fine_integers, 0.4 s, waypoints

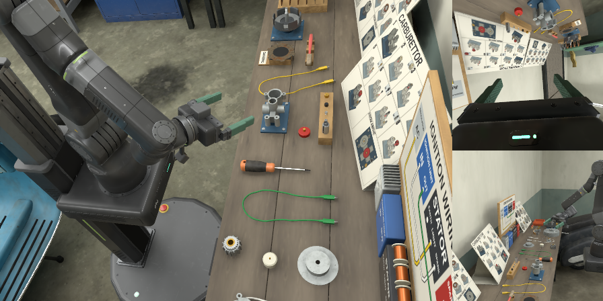R 421 65 1100, 61 74 -28, -77 63 1, 110. Base. Camera 635 -521 1732, -25 57 -78, 97 19 -18
42133,6496,110027,-8078,17266,6183,11000,0,0,0

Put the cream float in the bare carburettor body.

43831,2617,108293,-10056,17369,4680,11000,-11,27,2
